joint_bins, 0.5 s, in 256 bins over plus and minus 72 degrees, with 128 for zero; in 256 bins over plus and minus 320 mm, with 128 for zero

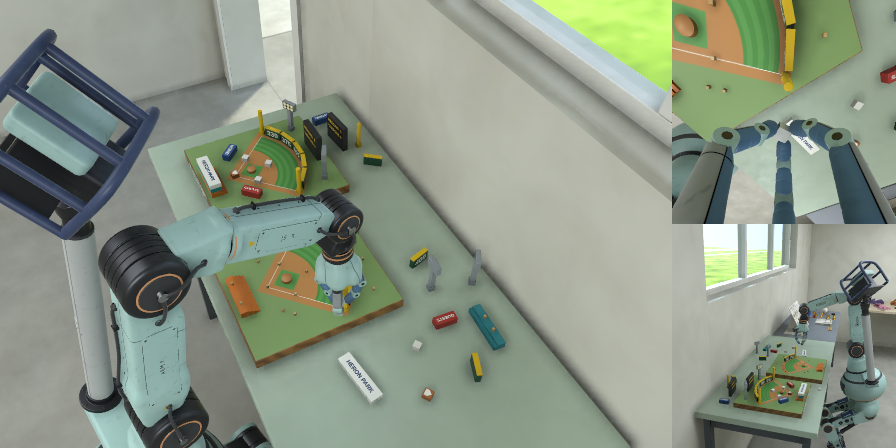R joints 1 -10 110 -2 66 73, 360 -11 135, 1 -3 -100, 29 -96 3, 17, tips 0 -17 146, 14 8 146, -14 8 147. Torso joints 109. Base. Camera -77 -582 1154, 41 54 -74, 79 -61 -1

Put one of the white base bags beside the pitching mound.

90 131 132 118 124 142 4 128 128 128 128 128 128 128 128 128 128 128 128 128
